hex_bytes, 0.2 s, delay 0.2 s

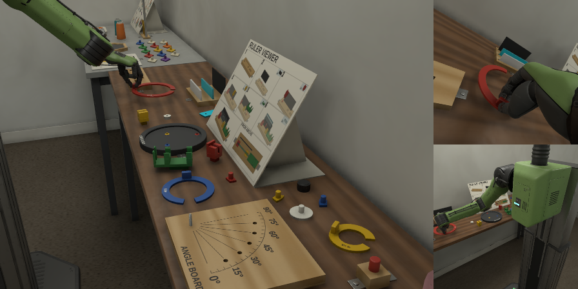R -325 490 1626, 18 98 0, 98 -18 -3, 5, tips 16 37 124, 23 57 126, 7 57 126, -10 40 61. Base. Camera 548, -1 42 91, 100 2 0

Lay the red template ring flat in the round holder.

7C487C6EF7598257AEFFF80080080080080080080080080080080C7E5800800800
